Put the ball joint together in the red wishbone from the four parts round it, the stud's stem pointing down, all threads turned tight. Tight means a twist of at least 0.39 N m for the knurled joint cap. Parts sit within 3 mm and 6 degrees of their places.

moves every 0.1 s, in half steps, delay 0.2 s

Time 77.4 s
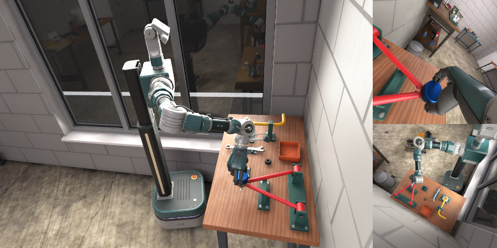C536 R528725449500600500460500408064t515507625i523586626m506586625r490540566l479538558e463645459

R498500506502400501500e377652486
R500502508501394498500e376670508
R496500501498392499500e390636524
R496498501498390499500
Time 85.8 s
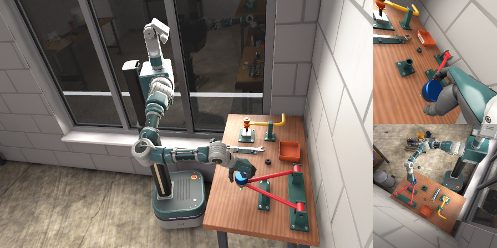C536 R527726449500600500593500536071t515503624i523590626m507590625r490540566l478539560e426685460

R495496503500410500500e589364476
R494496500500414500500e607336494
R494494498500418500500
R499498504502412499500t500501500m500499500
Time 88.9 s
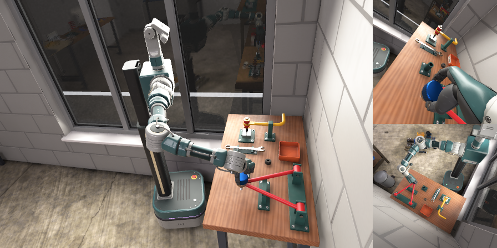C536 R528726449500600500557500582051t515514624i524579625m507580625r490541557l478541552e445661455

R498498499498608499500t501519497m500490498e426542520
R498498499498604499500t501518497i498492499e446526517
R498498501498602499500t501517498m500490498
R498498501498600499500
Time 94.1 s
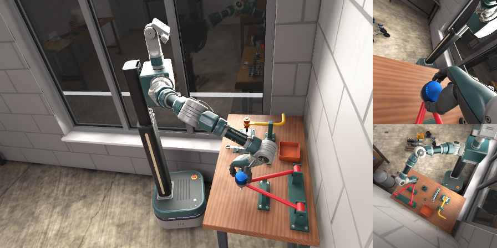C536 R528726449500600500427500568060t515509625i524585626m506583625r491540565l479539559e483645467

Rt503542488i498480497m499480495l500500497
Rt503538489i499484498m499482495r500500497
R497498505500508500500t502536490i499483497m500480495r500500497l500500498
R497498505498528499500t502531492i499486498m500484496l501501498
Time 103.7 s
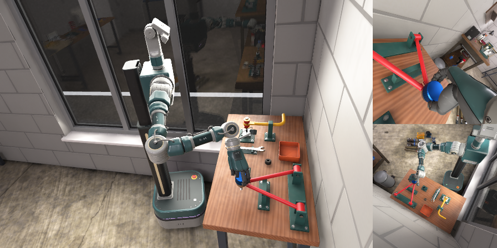C536 R529726449501600499509499400049t509515624i526578625m507581625r490543556l478542551e444679457

R494498500501540502500t514521497m499489498e538532512
R493498502499530502500t515524496i496489499m499488498
R493498502500524500500t516529494i496487498m499487497e521510506
R498498501501516498500t516531493i497486497
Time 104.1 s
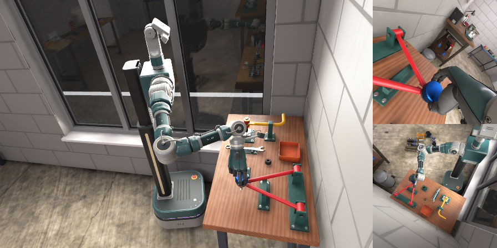C536 R527726449500600499483499402049t510514624i525578625m506578625r490543556l478542551e450684459

R500498500502510501500i496485497
Rt517530493
hold
hold
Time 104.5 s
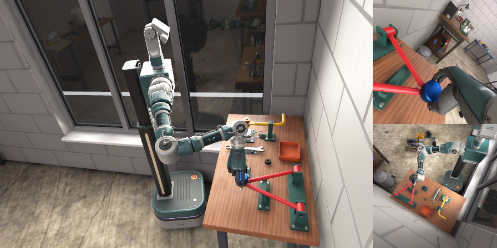C536 R527726449500600500478500403049t510514624i525578625m506578625r490543556l478542551e451684459

Rt513520497i497491499m499493499e502494499
R499496502t503505500i499498500m500498500
Rt500499500i500501500m500501500
R499496502t501499500i500501500m500501500
R499488504t502498500i500502500m500502500e501486496
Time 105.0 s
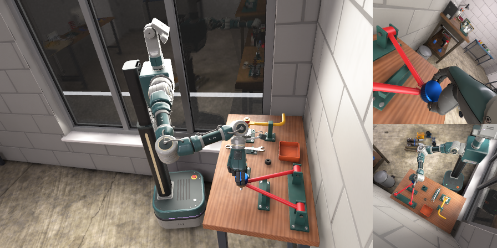C536 R527726449500600500478499403050t509514624i525579625m506578625r490543556l478542551e451683459

R499476504500498500500t502498500i500502500m500502500e500472492
R497460503500494500500t503493500i500507500m500506500r500499502l500499501e497458489
R495452509500492500500t504490500i499511500m500511500r500499504l500500503e495452488
R494456531500488500500t504492500l500499503
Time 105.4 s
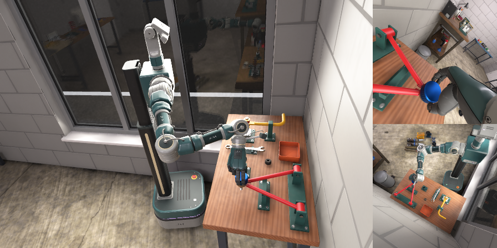C536 R528724449500600500477500403055t509511624i525581625m506581625r490543556l478542551e452680458

R489468555500484500500t503496500r500499506l501498506
R486482583500480500500
R483490601500478500500r500499505e504500501
R483494603502478501500t501500500r500500502l500500502e508496500
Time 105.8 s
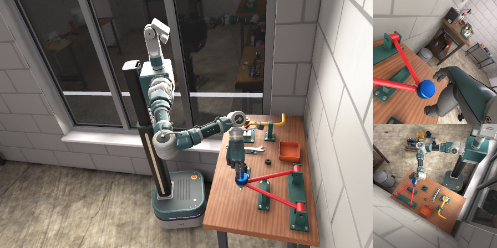C536 R527716454500600499485499401075t514502624i524591625m506591625r490541561l478540555e451674457

R485494595502480501500e516482500
R485496587502482501500r500500501e521472499
R485496579502484501500e523468500
R486496567502486501500e519470499
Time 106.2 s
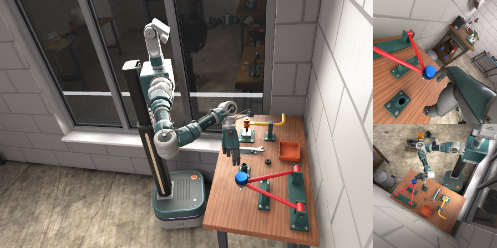C536 R524715473500600499499499400075t515501624i524592625m506592625r490540565l478539559e453673457

R489496549500488500500e515476500
R494498531500492500500e510484501
R496500515e501492498
Re500492500
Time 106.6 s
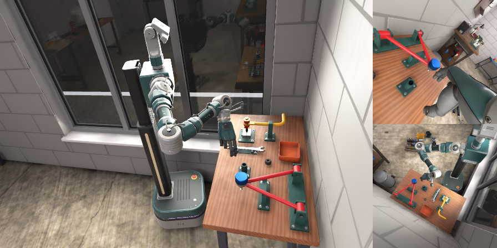C536 R521714486500600499509499400075t515501624i524592625m506592625r490540566l478539559e457668457

R497498503
hold
hold
hold
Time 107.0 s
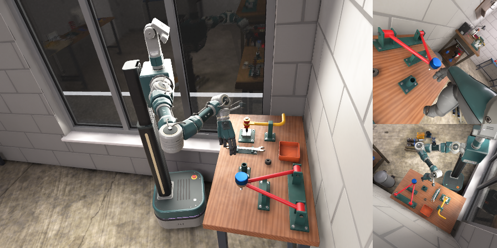C536 R521714488500600500511500401075t515501624i524592625m506592625r490540566l478539559e458666457

hold
hold
hold
hold
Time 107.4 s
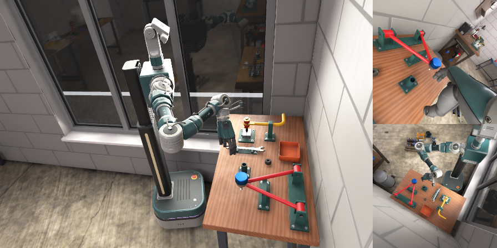C536 R521714488500600500511500401075t515501624i524592625m506592625r490540566l478539559e458666457

hold
hold
hold
hold
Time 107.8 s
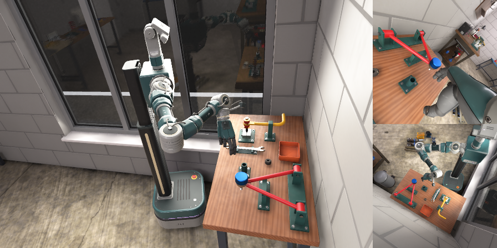C536 R521714488500600500511500401075t515501624i524592625m506592625r490540566l478539559e458666457

done
